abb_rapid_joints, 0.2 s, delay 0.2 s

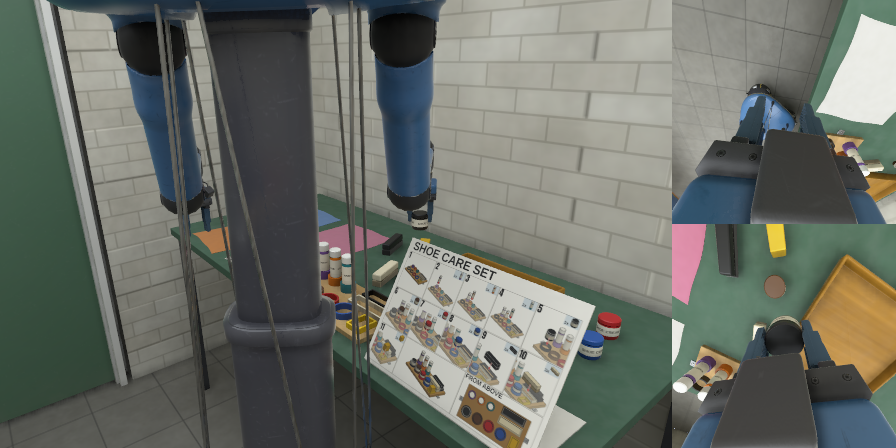R joints 13 22 80 0 -87 0, 611 -336 188, 24 -6 -97, -21 -98 1, 49. L joints 14 23 78 0 -101 23, 560 337 183, 1 0 -100, 60 -80 0, 51. Torso joints 837. Base. Camera -823 -110 680, 94 2 -33, 1 -100 -3
T_ROB_R: MoveAbsJ [12.7,22.0,79.5,-0.2,-87.1,-0.4], vmax, fine, tool0;
T_ROB_R: g_MoveTo 48.9;
T_ROB_L: MoveAbsJ [14.2,22.8,78.4,0.2,-101.0,23.0], vmax, fine, tool0;
T_ROB_L: g_MoveTo 50.9;
Set_torso [836.5];
Set_base [0.0,0.0,0.0];

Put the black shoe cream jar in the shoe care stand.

T_ROB_R: MoveAbsJ [3.1,19.7,84.0,0.2,-89.5,-0.5], vmax, fine, tool0;
T_ROB_R: g_MoveTo 39.0;
T_ROB_L: MoveAbsJ [15.2,24.1,76.3,0.1,-100.4,23.1], vmax, fine, tool0;
Set_base [-0.1,-0.2,0.0];
